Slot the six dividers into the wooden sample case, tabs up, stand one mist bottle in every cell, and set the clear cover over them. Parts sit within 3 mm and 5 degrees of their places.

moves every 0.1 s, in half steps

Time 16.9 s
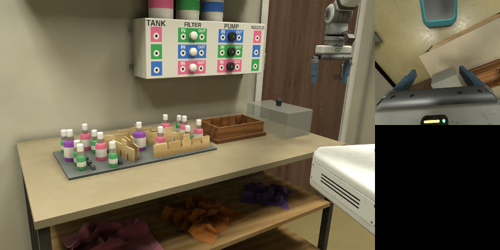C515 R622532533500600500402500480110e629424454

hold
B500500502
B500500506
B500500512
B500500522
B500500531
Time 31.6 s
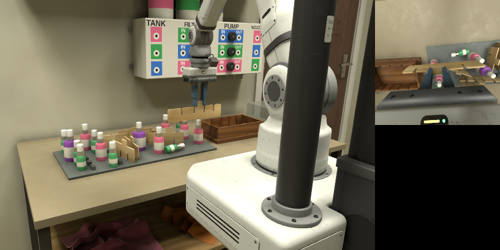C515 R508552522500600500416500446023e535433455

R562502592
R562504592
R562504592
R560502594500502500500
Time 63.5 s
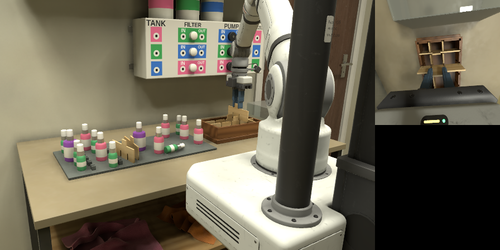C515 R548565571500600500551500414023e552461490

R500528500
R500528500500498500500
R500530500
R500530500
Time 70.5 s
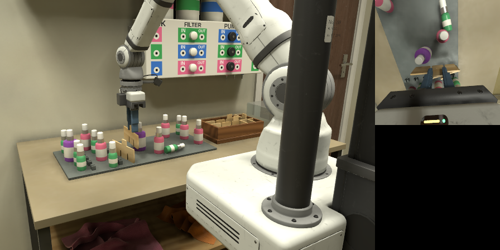C515 R453566494500600499551499414023e504444452

R509400507500504500500
R521412519500510500500
R547434537500528500500
R566454554500548500500
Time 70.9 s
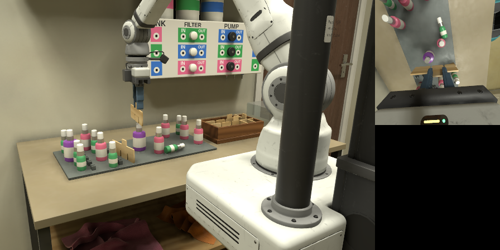C515 R460549500500600499539500408023e513437447

R576478561500562500500
R572492559500568498500
R566502554500570498500
R561502550502570498500
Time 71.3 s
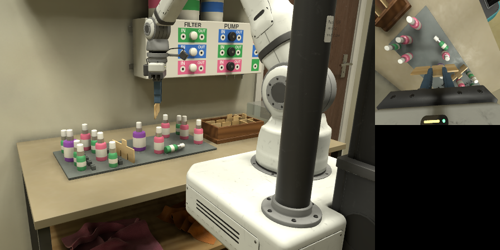C515 R474548511500600499493499400023e520436451

R559504548502568500500
R557504546502568500500
R553504545500570500500
R551502543500570500500
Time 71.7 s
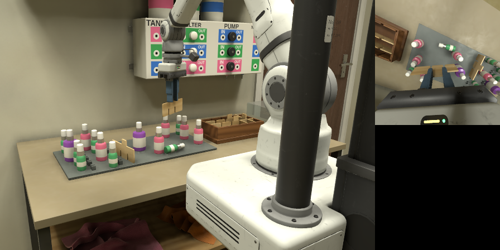C515 R485549521500600499446499416023e525436456

R551502541500568500500
R551502541500568498500
R551502541500570498500
R551504543500570500500
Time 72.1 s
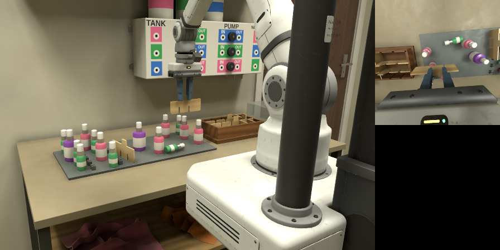C515 R495549529500600499413500451023e529438460

R551504541502570500500
R551502541502568500500
R551502541500568498500
R553502543500570500500
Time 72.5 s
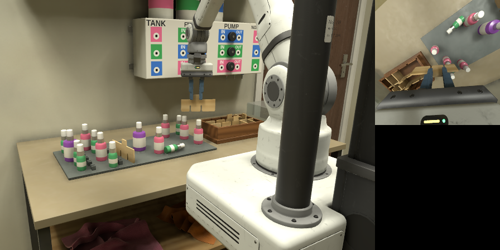C515 R506550538500600499400500497023e533440465

R555504544500570500500
R555502544502570500500
R557502546500568498500
R559504550500568498500
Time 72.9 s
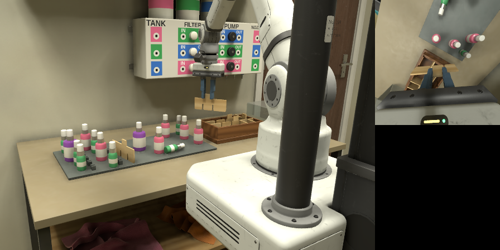C515 R516550546500600499408500540023e537443470

R566506554500570500500
R572508557502568500500
R574516559502562500500
R570526557500552498500
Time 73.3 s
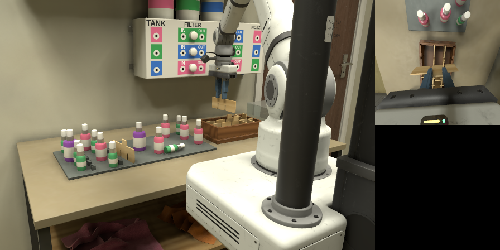C515 R531553559499600500440500580023e543448478

R551532543500534498500
R530530526
R513518509502502500500
hold
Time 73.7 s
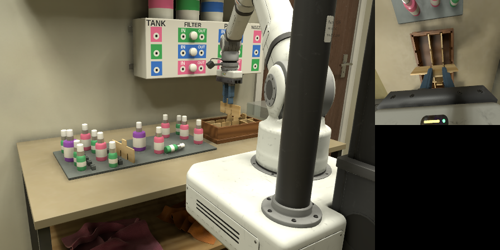C515 R537558564500600500449500586023e547454484

hold
hold
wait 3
R502516502
R504532504500500502500
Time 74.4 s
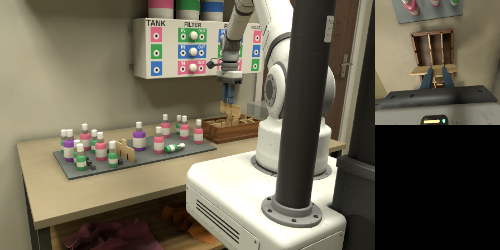C515 R537559564500600500449500586023e547454484

R504538504
R502532502
R500526498
R500528498
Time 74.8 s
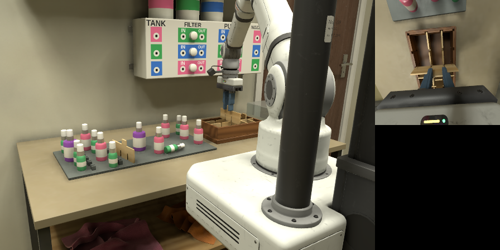C515 R538566565499600500449500586023e547457487

R500530500
R500530502
R500528500
R500528500
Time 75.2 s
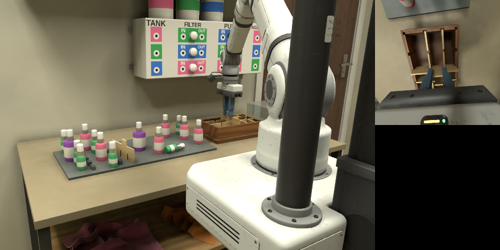C515 R538572565499600500449500586023e547460489

R500526500
R500518500
R500510500
hold
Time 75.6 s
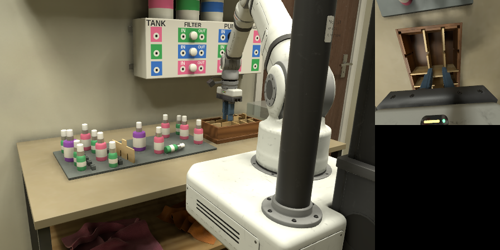C515 R538576565499600500449500586023e546462490

hold
R500502500500500500510
R500502500500500500508
hold
hold
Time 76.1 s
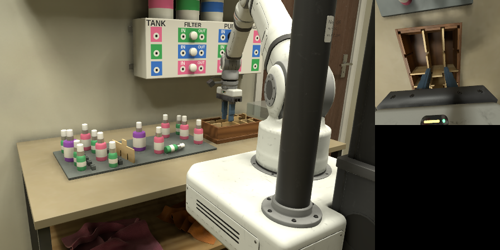C515 R538576565499600500449500586033e546462490

hold
hold
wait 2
R500478500
R498454498500500500507
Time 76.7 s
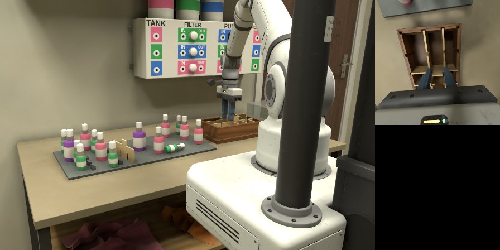C515 R538573565499600500449500586031e547461490

R489434489500500500500
R474430476
R449442457500498500500
R430458441500496500500
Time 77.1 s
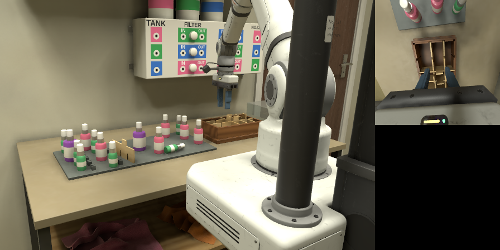C515 R531561559499600500448499585038e544453483

R417480429500494500500
R413494428500494500500
R413502426498494500500
R413504424498494500500
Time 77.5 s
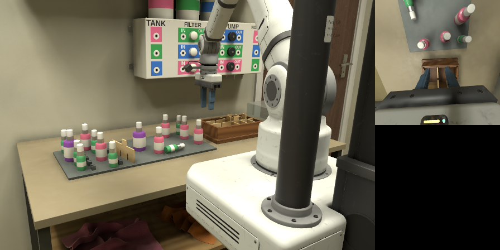C515 R513560544500600500444500583038e536445474

R413502424500494500500
R413504424500492500500
R413504426500492500500
R413504426498492500500
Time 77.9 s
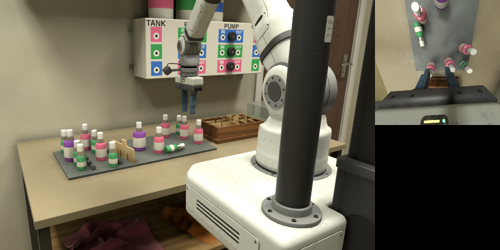C515 R495561528500600500440500580038e528441466

R413502426500492502500
R413504426500492502500
R413504426500494500500
R413504426498494500500
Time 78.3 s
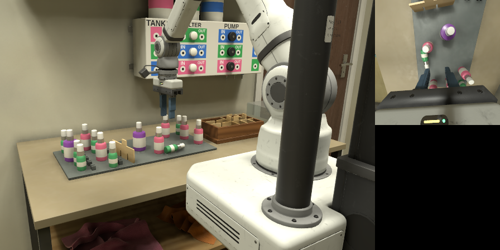C515 R478561513500600500436500577038e520440458

R413504426498492500500
R413504426500492500500
R413506426500494500500
R415510425500496502500
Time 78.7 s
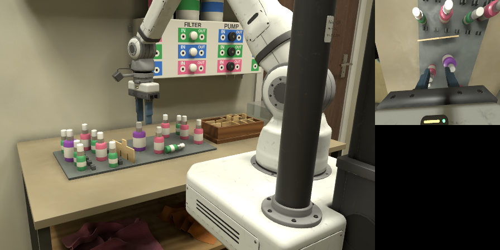C515 R460563497501600500433500574038e511440452

R421518431500496502500
R430528441
R453534459
R475532480
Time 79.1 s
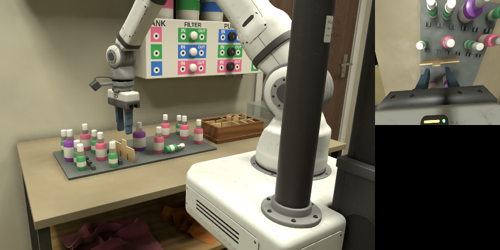C515 R448568486500600501432500573038e502443448

R493520492
R498508498
hold
hold
hold
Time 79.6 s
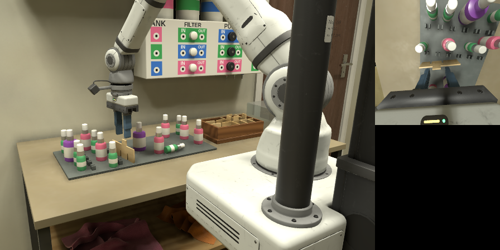C515 R447570486500600500432500573038e500445448

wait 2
R502516500
R506532500
R506538500
R502530500
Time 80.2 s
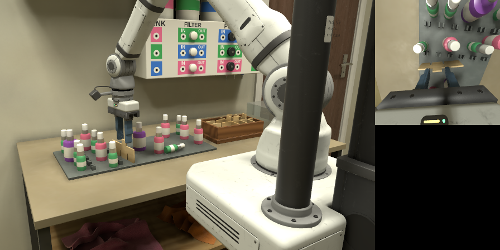C515 R448575486500600500432500573038e499447450

R500516498
hold
R500500500
R502500500500500500462
